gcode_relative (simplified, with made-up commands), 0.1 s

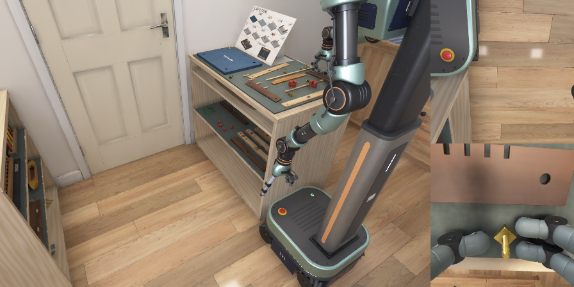R 526 -404 812, 0 0 -100, 100 8 0, 21, tips 0 -19 129, 12 19 131, -12 19 131. L 81 285 608, 0 6 -100, 3 100 6, 126, tips 0 75 145, 12 -74 147, -12 -74 147. Base. Camera -457 919 1480, 67 -40 -62, -51 -86 0

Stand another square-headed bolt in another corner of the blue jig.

T1 G91 G1 X0.3 Y0.1 Z-0.3 A0.0 B0.0 C0.0 S21.1
